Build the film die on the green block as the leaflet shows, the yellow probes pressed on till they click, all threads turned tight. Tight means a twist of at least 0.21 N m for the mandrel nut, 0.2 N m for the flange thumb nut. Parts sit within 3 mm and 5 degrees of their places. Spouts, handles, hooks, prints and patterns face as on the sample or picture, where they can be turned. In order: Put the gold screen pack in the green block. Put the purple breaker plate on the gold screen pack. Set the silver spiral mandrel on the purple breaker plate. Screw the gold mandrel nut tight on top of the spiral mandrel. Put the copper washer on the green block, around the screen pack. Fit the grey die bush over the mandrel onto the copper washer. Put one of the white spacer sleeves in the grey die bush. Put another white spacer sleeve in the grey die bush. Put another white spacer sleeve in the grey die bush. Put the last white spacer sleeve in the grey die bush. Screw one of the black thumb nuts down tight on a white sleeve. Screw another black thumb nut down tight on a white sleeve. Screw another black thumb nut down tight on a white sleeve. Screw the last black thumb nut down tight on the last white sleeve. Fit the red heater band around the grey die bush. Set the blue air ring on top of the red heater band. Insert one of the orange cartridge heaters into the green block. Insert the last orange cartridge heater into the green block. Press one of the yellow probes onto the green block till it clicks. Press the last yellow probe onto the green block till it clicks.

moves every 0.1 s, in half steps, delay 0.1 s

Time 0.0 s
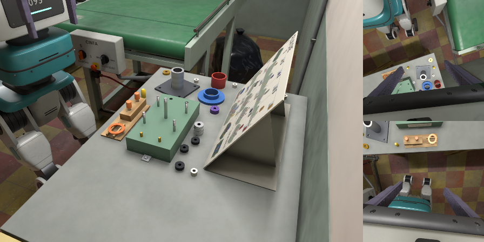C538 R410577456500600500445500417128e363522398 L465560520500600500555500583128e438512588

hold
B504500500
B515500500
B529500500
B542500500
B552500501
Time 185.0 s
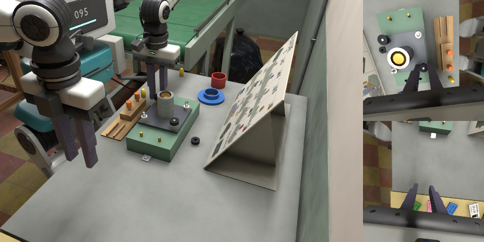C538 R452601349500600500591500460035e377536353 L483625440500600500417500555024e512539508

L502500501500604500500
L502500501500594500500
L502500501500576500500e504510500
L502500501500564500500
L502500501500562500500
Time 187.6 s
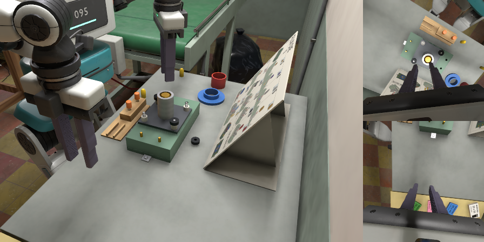C538 R452601349500600500591500459035e377536353 L493597416499600501471499596035e503536489

L517594466499488497500
L510596480498492499500e506538483
L504580490
L500558496
L500538500498500499500
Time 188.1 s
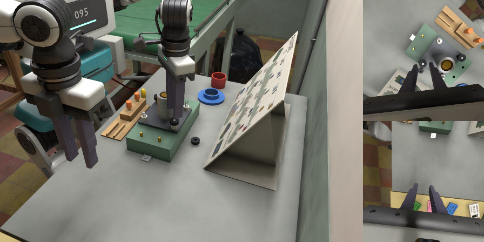C538 R452601349500600500591500459035e377536353 L496619409499600501462499593035e504545483

L502524501
L500518500
L500514500
L500508500
hold
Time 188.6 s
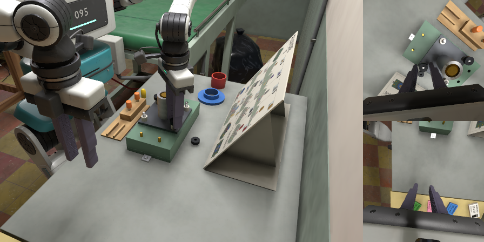C538 R452601349500600500591500459035e377536353 L496625409500600500462500593035e505548483

hold
L500500500500500500465
hold
hold
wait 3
L500500500500504500500
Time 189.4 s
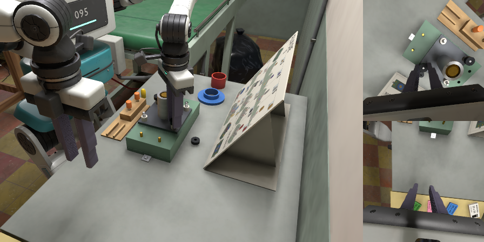C538 R452601349500600500591500459035e377536353 L496625409500600500462500593024e505548483

L500500500500522500500
L500500500500542500500
L500500500500552500500
L500500500500552500500
L500500500500534500500
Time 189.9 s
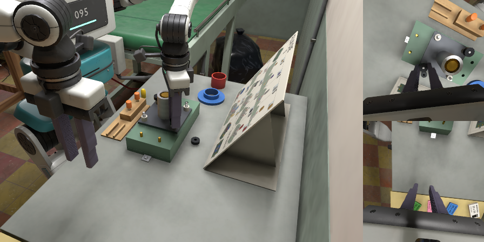C538 R452601349500600500591500460035e377536353 L496625409500600500491500600024e505549483

hold
L500500500500506500500
hold
hold
L499500502500504500511
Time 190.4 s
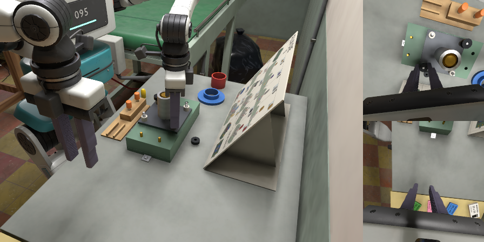C538 R452601349500600500591500459035e377536353 L496625409500600500500500600024e506550483

hold
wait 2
L500500500500502500500
hold
L500496500
L500476500
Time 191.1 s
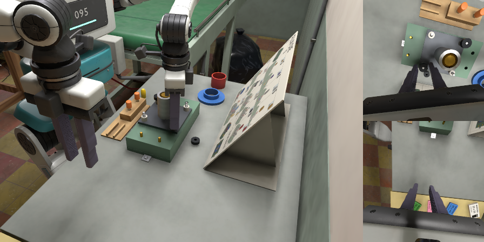C538 R452601349500600500591500459035e377536353 L496625409500600500501500600035e506549484

L504454505
L519438519500494500500
L536434537501488503500
L553450554500482504500
L566474567500476504500e527484571
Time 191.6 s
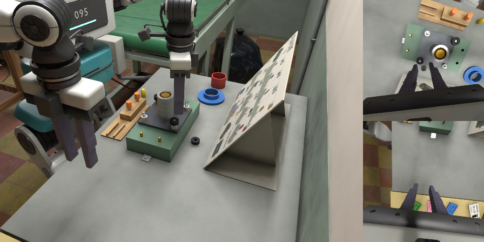C538 R452601349500600500591500459035e377536353 L501611415499600499495500600035e508543492

L571486575501474506500
L572486573501474506500
L572486573500476504500
L574486574500476504500
L574486574500474504500
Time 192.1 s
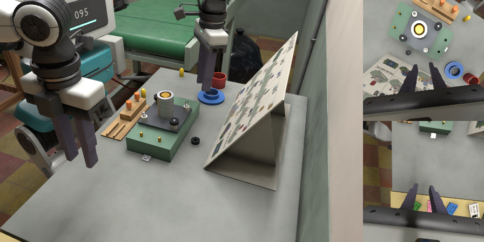C538 R452601349500600500591500459035e377537353 L521607435494600498472501596035e514543512

L572488573500474504500
L572486573500476504500e505502557
L572486573498476503500e502500553
L573486572498474503500e499502547
L575488573500474504500
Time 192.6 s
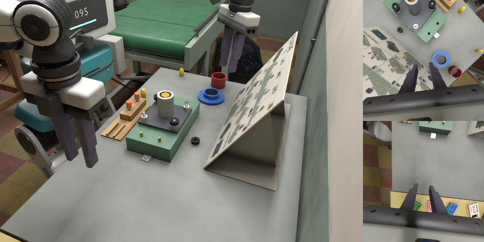C538 R452601349500600500591500460035e377536353 L541603455491599494450500586035e515544528

L573488572498474503500
L572494573498474503500
L573506572498474503500
L573518569498474503500
L569538564496476502500
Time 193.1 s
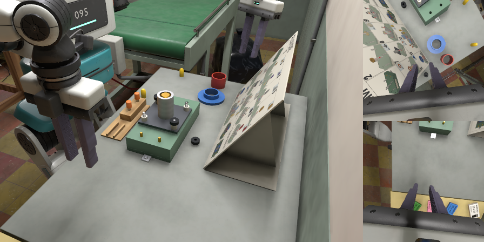C538 R452601349500600500591500459035e377537353 L561602475488599489430500571035e516548535

L562558555496478502500
L547578541497480501500
L533592523500484500500e505534508
L516600508500490500500e504532505
L506598499e504538505
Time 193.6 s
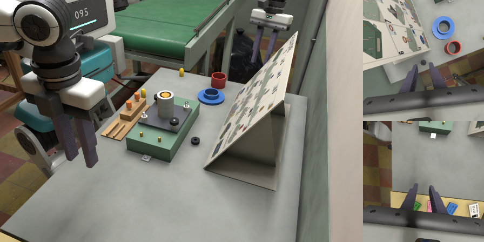C538 R452601349500600500591500460035e377536353 L573622486488598484418499557035e518558537

L500580496498498499500e504534505
L497556493
L496528495
L499508497
hold
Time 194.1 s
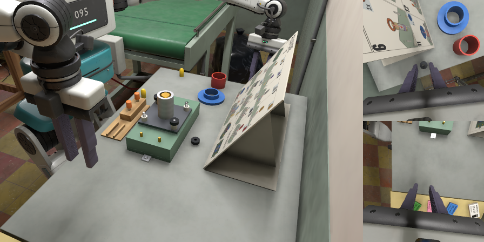C538 R452601349500600500591500459035e377536353 L573638485489598483417500556035e518563537

hold
L497514498500500500505
L494528494
L496530495
L498522496
L498512499
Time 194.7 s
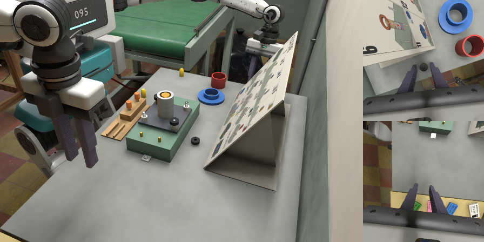C538 R452601349500600500591500459035e377536353 L573643484489598483417500556040e519566537

L498504499
hold
hold
L500500500500498500460
hold
hold
